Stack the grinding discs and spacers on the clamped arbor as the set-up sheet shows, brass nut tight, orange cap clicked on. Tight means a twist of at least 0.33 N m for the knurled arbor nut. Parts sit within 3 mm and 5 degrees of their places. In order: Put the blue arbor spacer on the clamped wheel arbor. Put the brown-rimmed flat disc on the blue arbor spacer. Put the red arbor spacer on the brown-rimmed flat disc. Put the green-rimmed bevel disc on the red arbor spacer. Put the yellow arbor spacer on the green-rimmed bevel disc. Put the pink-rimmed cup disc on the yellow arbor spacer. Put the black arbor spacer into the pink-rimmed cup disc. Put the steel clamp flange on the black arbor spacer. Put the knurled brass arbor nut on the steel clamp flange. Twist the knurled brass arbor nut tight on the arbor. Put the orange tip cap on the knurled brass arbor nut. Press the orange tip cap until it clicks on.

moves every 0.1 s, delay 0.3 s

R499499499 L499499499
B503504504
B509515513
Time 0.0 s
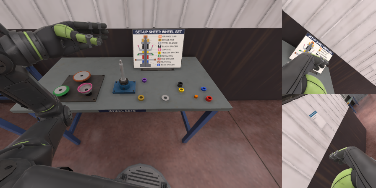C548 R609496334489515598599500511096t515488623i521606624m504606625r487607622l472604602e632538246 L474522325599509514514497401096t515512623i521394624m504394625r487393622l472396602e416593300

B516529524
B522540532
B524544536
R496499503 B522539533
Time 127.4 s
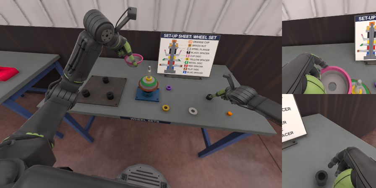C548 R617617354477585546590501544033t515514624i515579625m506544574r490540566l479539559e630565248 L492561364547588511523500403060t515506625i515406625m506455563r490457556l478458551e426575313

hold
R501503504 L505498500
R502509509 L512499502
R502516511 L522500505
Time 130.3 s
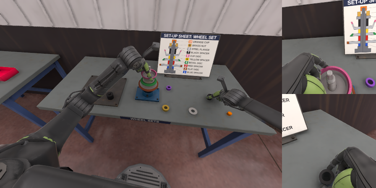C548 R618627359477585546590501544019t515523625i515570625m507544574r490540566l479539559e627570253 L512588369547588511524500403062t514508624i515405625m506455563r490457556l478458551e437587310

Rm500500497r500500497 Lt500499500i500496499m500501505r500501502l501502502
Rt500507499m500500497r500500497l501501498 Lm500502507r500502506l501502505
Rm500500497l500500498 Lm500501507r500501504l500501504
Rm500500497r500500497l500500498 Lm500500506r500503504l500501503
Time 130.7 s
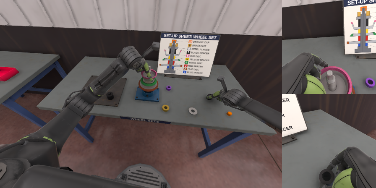C548 R618627359477585546590501544017t515524624i515570625m507544571r490540563l479540557e627570253 L512587369547588511524500403068t514510623i515400625m506455563r490457556l478459551e437587310

Ri501493499m500500497r500501497l500500498 Lr500502504l500500502
Lm500499503
Rm500500497r500501498l500501498 Ll501500502
Lr500499502
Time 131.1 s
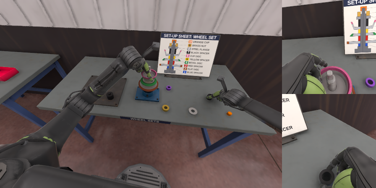C548 R618627359477585546590501544018t515524624i515570625m507544567r490540559l479540554e627570253 L512587369547588511524500403067t514509624i515397624m506457573r490461562l478461556e437587310

Ll500500502
Rm500501498r500501499l500501499 Ll500500502
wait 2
Rr500501499
hold
R499495499 L495499498t501503500i501498500
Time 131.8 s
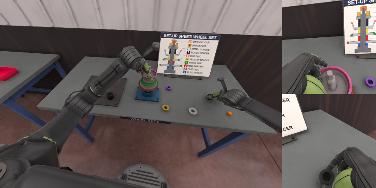C548 R618627359477585546590501544018t515524624i515570625m507545562r490542557l478542551e627570253 L512587369547588511524500403067t514509624i515397624m506456574r490460566l479461560e437587310

R498490499 L489498497
R494482500500499500500 L482496495i500498500
R488474500500497499500 L475495493t500501500
R480467501501495499500 L469496492500499501500
R470463501500493500500 L465499491499496502500
R463462501500492500500 L464501490497493504500
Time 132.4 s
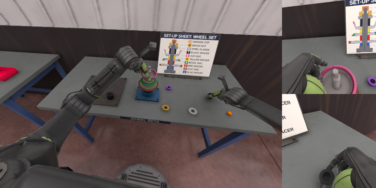C548 R617623359476585546589501545018t515524624i515570625m507545562r490543556l478542551e627569253 L508587368547588511524500403071t515512623i516395624m506456574r490460566l479461560e433587309

R458464502500491500500 L463503490495489507500
R457467502500490500500 L464505491494487509500e488492500
R456469502500489500500 L467506491494486510500e490492501
R456470502500489500500 L470507491494486510500e491490501
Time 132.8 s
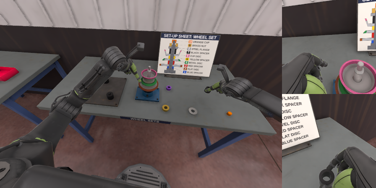C548 R605608360472585544585500553018t515524624i515570625m507545562r490543556l478542551e628564255 L494587365543589512529499404071t515512623i515396624m506456574r490460566l479461560e424588306

R455470502500489500500 L472508492494486509500e488484502
R454470503500488500500 L472510493494486509500e485482502
R454472502500488500500 L472511493494487509500e482473503
R454472502500488500500t502507499 L472511492494487509500e479464503
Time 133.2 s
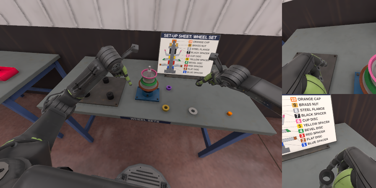C548 R584593361465585539574500567018t515524624i515570625m507545562r490543556l478542551e624560263 L477590360526596511551496414071t515512623i515396624m506456574r490460566l479461560e417583306

R454472502500489500500 L470512492494486509500e481462502
R454473502500489501500 L470514492494487509500e485470500
R453474502500489501500 L473515493495489507500e489480498
R453475502500490500500 L479513494496492505500e491488497
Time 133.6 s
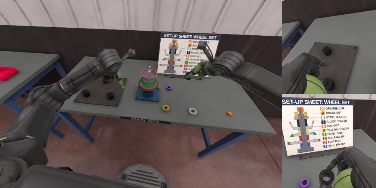C548 R564581362459586532561500579018t515524624i515570625m507545562r490543556l478542551e618556273 L465596357511599506568497427071t515512623i515396624m506456574r490460566l479461560e409569307

R453475502500491500500 L486509496498495504500e496492499
R455478502500492500500 L493505497499498502500
R461482502501494500500 L498501498
R470488501501496500500
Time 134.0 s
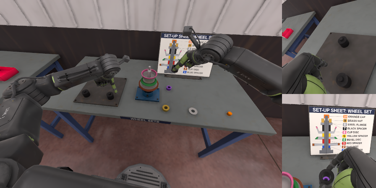C548 R543570363454585525548500588018t516524624i515570625m507545562r490543556l478542551e608550283 L454602354501600501578499438071t515512623i515396624m506456574r490460566l479461560e405562306

R480494500 L501499499
R490497499500499501500
hold
hold
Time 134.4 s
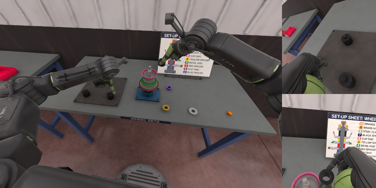C548 R528564364453586521541500591018t516524624i515570625m507545562r490543556l478542551e601547289 L453603354500600500579500439071t515512623i515396624m506456574r490460566l479461560e405562305

Rt500507498
hold
R500499499
hold
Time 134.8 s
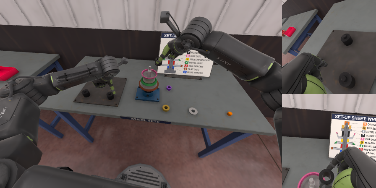C548 R525564364452585521540500592018t516524624i515570625m507545562r490543556l478542551e599547290 L453603354500600500579500439071t515512623i515396624m506456574r490460566l479461560e405562305

L502499499
hold
L502498499
hold
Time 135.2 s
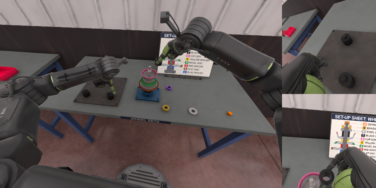C548 R525564364452585521540500592018t515524624i515570625m507545562r490543556l478542551e599547290 L453603354500600500579500439071t515512623i515396624m506456574r490460566l479461560e405562305

hold
R494499501 L500499498
R487499503
R479502506 L500499499
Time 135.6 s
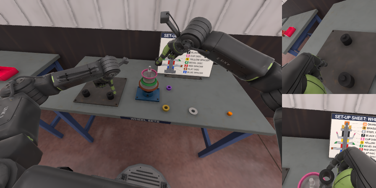C548 R525564365452585521540500592018t515524624i515570625m507545562r490543556l478542551e599547290 L453603354500600500579500439071t515512623i515396624m506456574r490460566l479461560e405562306

R476506508500500499500
R483511505
R493515501
R499516499
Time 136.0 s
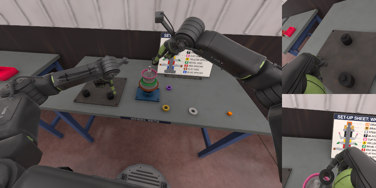C548 R519565367452585520540500592018t515524624i515570625m507545562r490543556l478542551e592547294 L453603354500600500579500439071t515512623i515396624m506456574r490460566l479461560e405562306

R501515499
R502516499
R501517499
R501522498 L500499499
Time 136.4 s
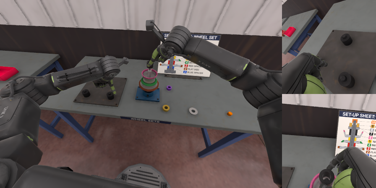C548 R515572368453586520540500592018t515524624i515570625m507545562r490543556l478542551e591550295 L453603354500600500579500439071t515512623i515396624m506456574r490460566l479461560e405562306

R500524498
R500520498
R501512499
hold
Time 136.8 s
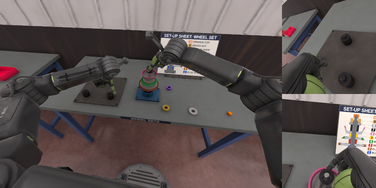C548 R515581368453586520540500592018t515524624i516570625m507545562r490543556l478542551e592555294 L453603354500600500579500439071t515512623i515396624m506456574r490460566l479461560e405562305

R501500498
hold
hold
Rt500505500i501494499
